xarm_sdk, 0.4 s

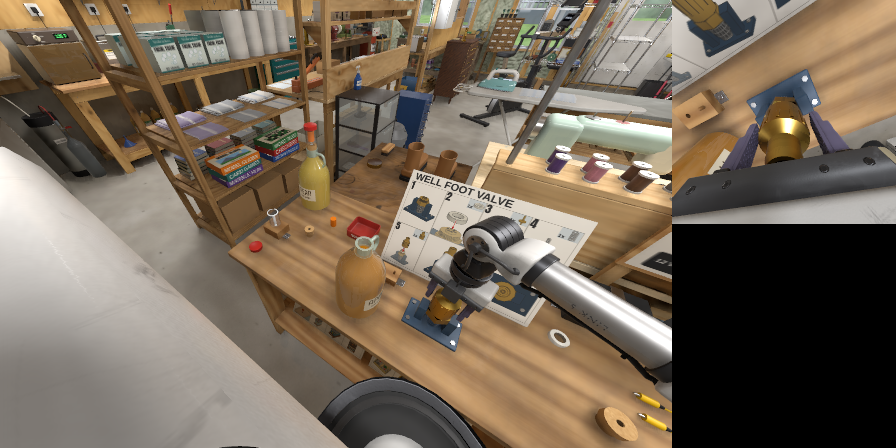R 584 -31 113, 0 0 -100, -25 -97 0, 69. Base. Camera 238 45 611, 60 40 -70, 56 -83 0
arm.set_servo_cartesian([583.8, -31.0, 113.1, 179.9, 0.1, -14.2])
arm.set_gripper_position(530)
base.move(0.0, 0.0, 0.0)

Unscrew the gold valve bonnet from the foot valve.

arm.set_servo_cartesian([583.8, -31.0, 113.1, 179.9, 0.1, -24.9])
arm.set_gripper_position(221)
base.move(0.0, -0.1, 0.0)
